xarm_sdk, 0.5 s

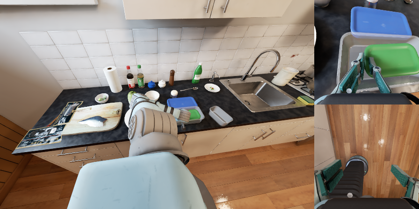R 552 -212 216, 0 0 -100, 0 -100 0, 120. L 260 538 46, 17 59 -79, 98 -6 17, 11. Camera 32 80 662, 10 70 -71, 99 -14 0
right.set_servo_cartesian([552.4, -212.4, 216.3, 180.0, 0.1, 0.0])
right.set_gripper_position(850)
left.set_servo_cartesian([259.7, 538.4, 45.7, 167.6, -35.8, 94.0])
left.set_gripper_position(80)

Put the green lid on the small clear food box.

right.set_servo_cartesian([552.6, -211.8, 216.4, 180.0, 0.0, 0.0])
left.set_servo_cartesian([258.4, 538.7, 82.1, 171.0, -36.2, 92.3])
left.set_gripper_position(0)
